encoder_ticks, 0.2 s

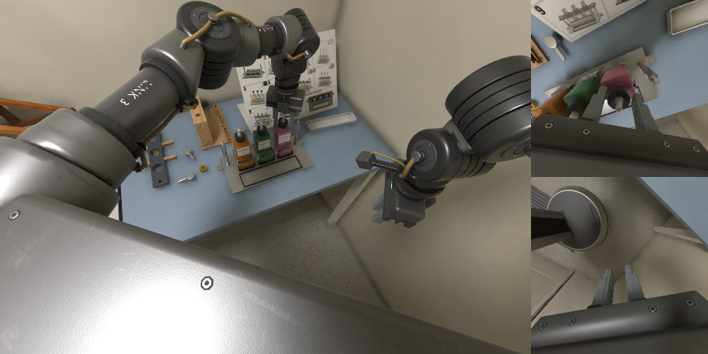R joints 119 20 -120 139 -57 4 116, 361 -164 237, 0 0 -100, 100 -4 0, 20. L joints 92 -1 -116 42 -73 20 -42, 659 121 146, 0 0 -100, 4 -100 0, 42. Torso joints 796. Base. Camera 116 19 677, 50 15 -85, 29 -96 0
3400,2273,687,3634,1395,2095,3367,20,3092,2038,733,2527,1212,2277,1568,42,796,0,0,2048

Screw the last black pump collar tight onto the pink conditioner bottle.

3398,2273,686,3633,1395,2093,3366,20,3088,2038,736,2527,1213,2272,1915,42,795,0,0,2048
